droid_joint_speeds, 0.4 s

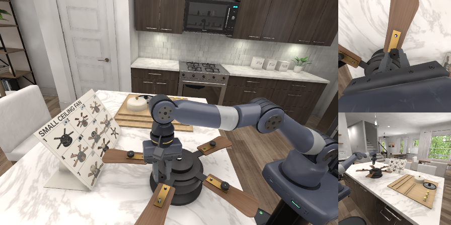R joints 8 68 11 10 102 -88, 719 -54 184, 0 17 -99, 99 -13 -2, 26. Torso joints 560. Base. Camera 857 292 614, -34 -81 -47, -94 35 7

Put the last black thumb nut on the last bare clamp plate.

[0.00, 0.00, -0.01, 0.00, 0.00, 0.00, 0.86, 0.000, 0.039, 0.074, -0.018]
